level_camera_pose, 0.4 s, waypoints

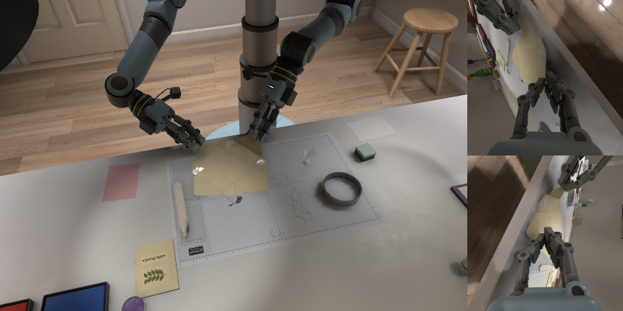R -109 554 558, 80 43 -42, 38 -90 -20, 0. L 29 550 583, -47 69 -55, 45 73 52, 0. Camera 580, -3 73 68, 100 4 0
R473638390580543458538410480000 L507638396453569445545573552000

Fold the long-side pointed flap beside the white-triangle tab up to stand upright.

R475639391582543463539410482000
